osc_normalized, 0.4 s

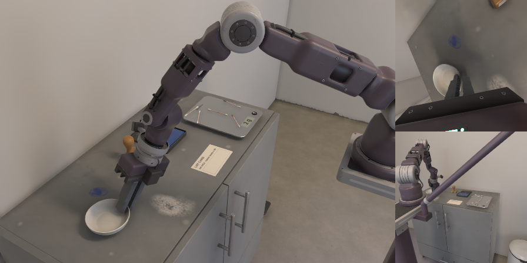R 601 256 25, 28 34 -90, -23 -88 -41, 10. Camera 158 693 672, 40 -71 -59, -87 -49 0

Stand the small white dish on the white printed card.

[-0.003, 0.005, 0.091, 0.000, 0.000, 0.000, 1.00]
